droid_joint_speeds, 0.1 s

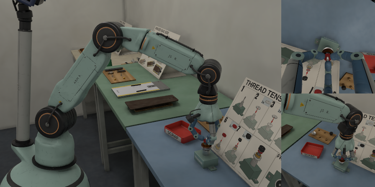R joints 52 24 84 9 66 -117, 328 -411 88, -1 1 -100, 47 88 0, 16, tips 0 -18 132, 13 7 132, -13 7 133. Torso joints 155. Base. Camera -444 -1064 661, 56 74 -36, 79 -62 -5

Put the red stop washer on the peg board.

[0.00, 0.00, 0.00, 0.00, 0.00, 0.00, 0.99, 0.000, 0.010, 0.000, -0.010, -0.010, 0.000, 0.010, 0.000, -0.010, 0.000, 0.000, 0.000, 0.00]
